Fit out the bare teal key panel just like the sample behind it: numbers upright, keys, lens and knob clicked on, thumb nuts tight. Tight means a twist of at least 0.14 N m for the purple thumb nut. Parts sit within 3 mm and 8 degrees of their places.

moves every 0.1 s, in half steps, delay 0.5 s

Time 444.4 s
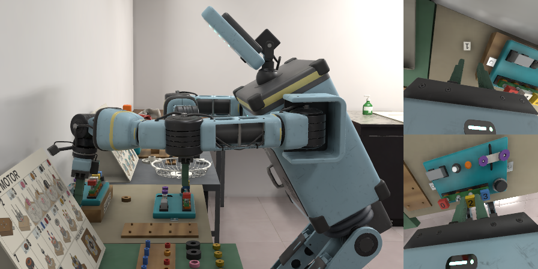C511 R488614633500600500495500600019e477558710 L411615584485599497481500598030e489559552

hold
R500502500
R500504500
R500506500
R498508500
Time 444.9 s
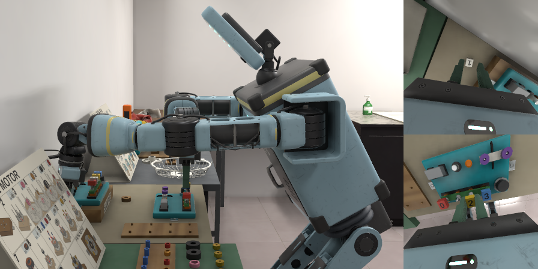C511 R489615632500600500495500600019e477559709 L403619580483598494465500594030e487562564

R498510500500498500500
R500512500
R500510500
R500506500
hold
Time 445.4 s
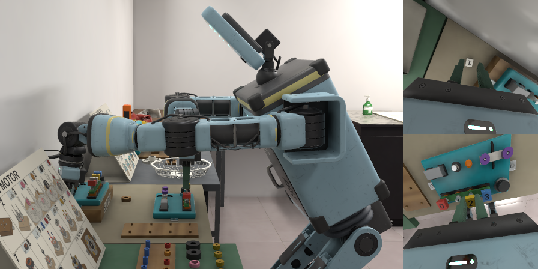C511 R489616632500600500495500600019e477559709 L403619580483598494465500594030e487562564

hold
hold
R500506500
R500510500
R500512500
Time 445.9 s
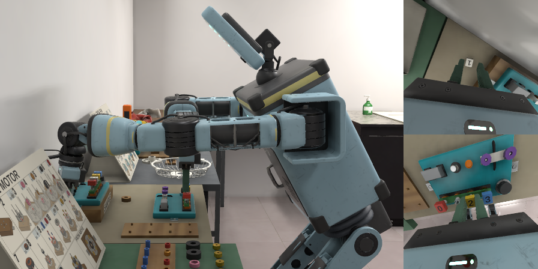C511 R489618632500600500494500600019e477560709 L403619580483598494465500594030e487562564

R500516500
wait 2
R500508500
R500502500
R500500500
R500496498
hold
L500500500
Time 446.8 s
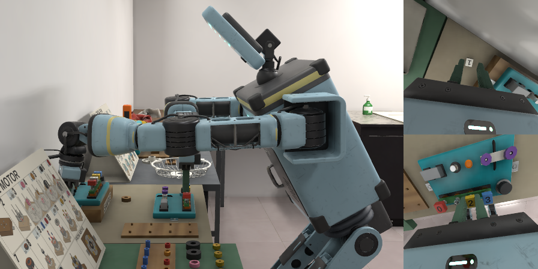C511 R489618633500600500494500600019e477561709 L403619580483598494465500594030e487562564

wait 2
L506508502
L512516503
L510530501
L504542500
L502548500
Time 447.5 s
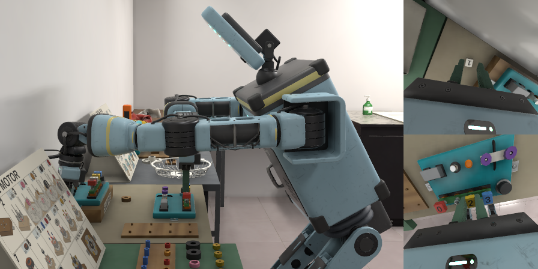C511 R489618633500600500494500600019e477561709 L403619580483598494465500594030e487562564

L500546500
L500534500
R500496500500500500510 L500520500500500500470
R500496500500500500506 L500508500
hold
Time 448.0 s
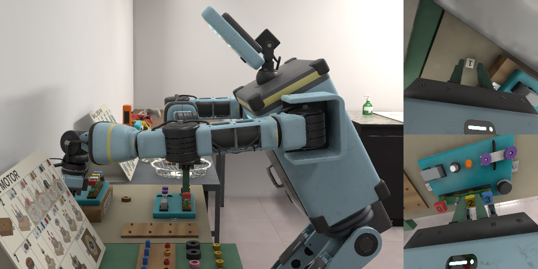C511 R489618633500600500494500600019e477561709 L405626580483598494465500594030e487565561

R500500500
hold
hold
hold
hold
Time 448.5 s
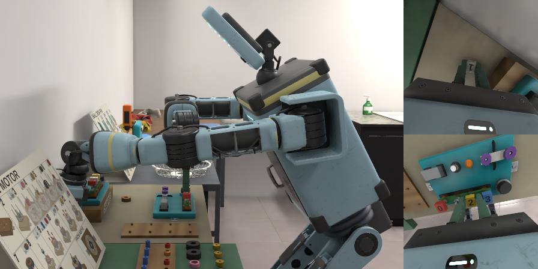C511 R489618632500600500494500600025e477561709 L405632581483598494465500594019e488569563

R500488500 L508490504500510500500
R498474502500498500515 L521474509500524500500e504480454
R495462512500488502500 L535446518500544500500
R494460528500476500500 L552426529500562498500
R487472553500454500500 L568420538500580498500
R476488575500432500500 L581422546500594498500
R473498590502418500500e523496591 L583442546500598498500e521474447
R471502596502412500500e531496594 L578464544500594498500e516484461
R471502598502410500500 L576482542500590498500e513496473
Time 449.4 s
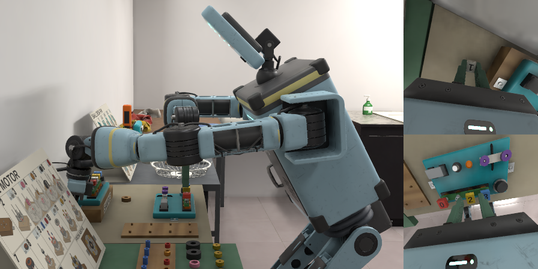C511 R488613633500600500490500599040e477558710 L409626583482598496482500598019e489565554

R471504596502412500500 L574494540502588498500e511506479
R473508592502414500500 L576498540502590498500e507504486
R475522587502418500500 L582502542500596498500e504506492
R478530577502430500500 L586498543500600498500e500508500
R485526555502450500500 L591500545500604498500e498506504
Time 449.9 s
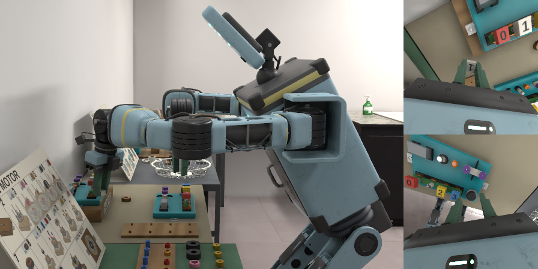C511 R482609653500600500434500575040e482556731 L429610594485598510560501580019e495558538

R490516531500470502500 L588500543500604498500e495502510
R495506514500486500500 L588500541500602500500e489504521
L588500541500602500500e487504525
L588502541500604498500e486504531
L584508538500600498500e484506537
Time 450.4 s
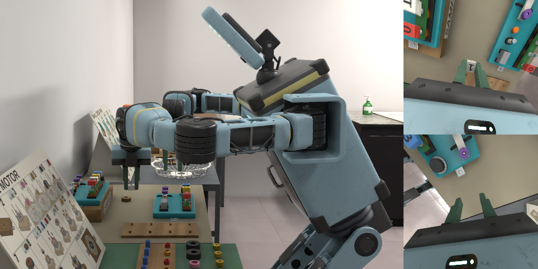C511 R475613677500600500400500509040e494558752 L450609605498598518600501505019e497560534

L574520534500588498500e484512539
L562528527500572498500e488518533
L541522518502550500500e493514520
L523516511500528500500
L510508503500512500500
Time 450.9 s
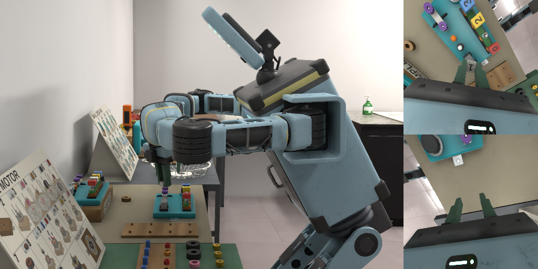C511 R474615681500600500400500495040e497559755 L474609617513598511561500420019e494561540

L502502502
hold
hold
hold
L500502498
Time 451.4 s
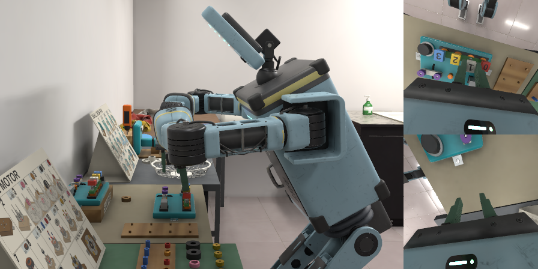C511 R474615681500600500400500495040e497559755 L489614623518598501507500400019e491564547

L502506498
L502508498
L500510500
L500512500
L500510500
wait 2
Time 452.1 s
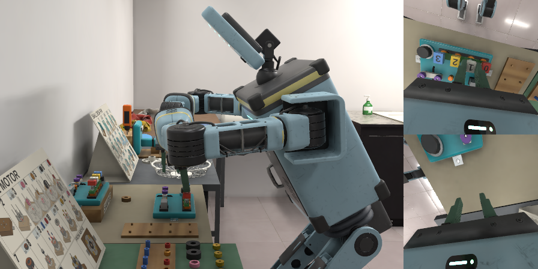C511 R474615681500600500400500495040e497559755 L489615623518598501505500400019e491564547

L500506500
L500510500
L500514500
L500516500
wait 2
L500508500
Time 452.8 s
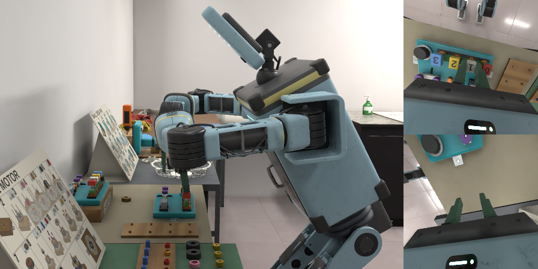C511 R474615681500600500400500495040e497559755 L489617623518598501505501400019e491566547

L500504500
L500500500
L500496500
hold
hold
L500500500
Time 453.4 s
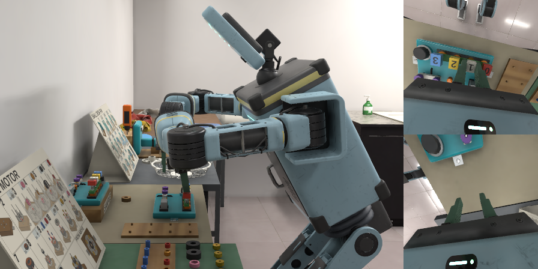C511 R474615681500600500400500495040e497559755 L489618623518598501505500400019e491566547

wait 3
L500500500500500500510
L500500500500500500506
hold
hold
L500494500
L500480500
L498462498500494500540
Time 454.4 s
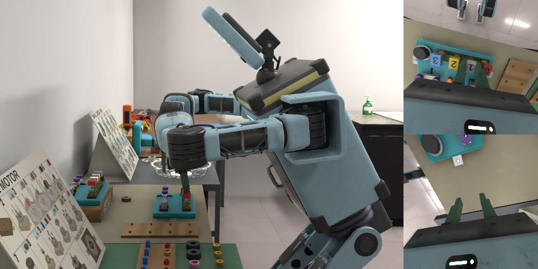C511 R474615681500600500400500495040e497559755 L489618623518598501505501400019e491566547

L498440492500482502540
L495430480498466504540
L492440468498442506540
L490460458496422508538e521466451
L487482449494408508500e529472440
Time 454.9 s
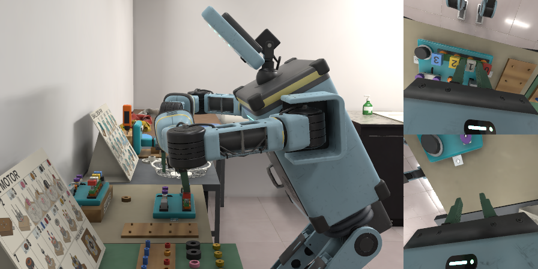C511 R474615681500600500400500495040e497559755 L489616623518598502505501400025e491565547

L485494445492400508500e531478442
L485500443490398507500
R500502500 L487502443490402505500
L489500449490412505500
L492500458490428503500
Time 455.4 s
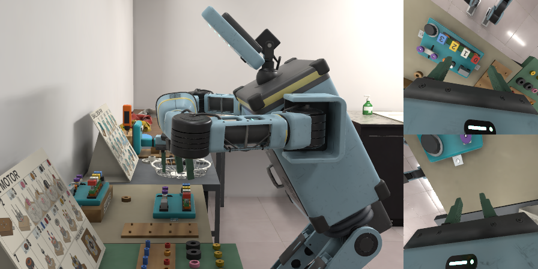C511 R474615681500600500400500495040e497559755 L488601617511599506546500411091e494556539

L495500472494452500500
L497500484496472500500
Le502492498
hold
hold
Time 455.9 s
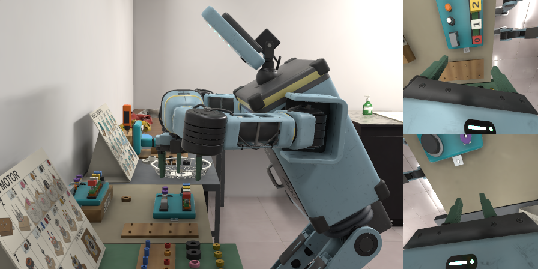C511 R474615681500600500400500495040e497559755 L484600602500600503598501481100e502552526

hold
hold
hold
hold
hold
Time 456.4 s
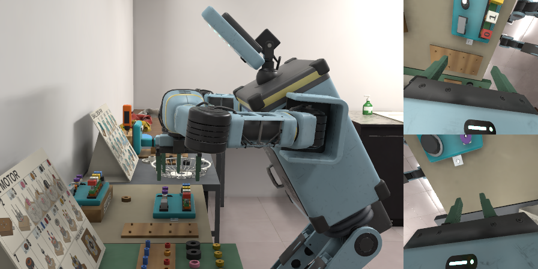C511 R474615681500600500400500495040e497559755 L483600598499600500600501505100e503551524

hold
hold
hold
hold
hold
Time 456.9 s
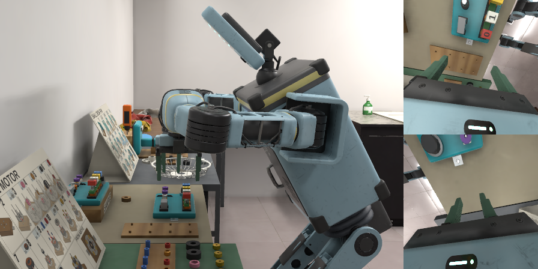C511 R474615681500600500400500495040e497559755 L483600598499600500600501505100e503551524

hold
hold
hold
hold
hold
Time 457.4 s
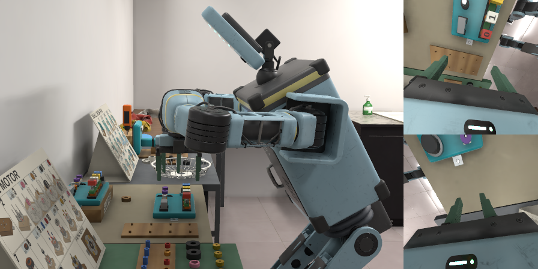C511 R474615681500600500400500495040e497559755 L483600598499600500600501505100e503551524

done
